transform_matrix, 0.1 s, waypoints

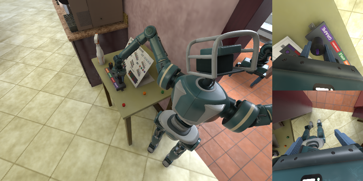R 279 -139 360, -1 0 -100, 0 -100 0, 110. L -42 599 89, 0 0 -100, -35 94 0, 42. Base. Camera -536 -18 907, 47 41 -78, 66 -75 1
right matrix: 1.000 0.000 -0.011 0.279 0.000 -1.000 0.003 -0.139 -0.011 -0.003 -1.000 0.360; gripper: 0.110
left matrix: -0.938 -0.347 -0.003 -0.042 -0.347 0.938 0.000 0.599 0.002 0.001 -1.000 0.089; gripper: 0.042
base: 0.000 0.000 0.000

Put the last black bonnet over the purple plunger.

right matrix: 1.000 -0.001 0.000 0.279 -0.001 -1.000 0.002 -0.139 0.000 -0.002 -1.000 0.360
left matrix: -0.972 0.237 0.001 -0.040 0.237 0.972 -0.002 0.598 -0.002 -0.002 -1.000 0.088; gripper: 0.037
base: 0.001 0.000 0.001
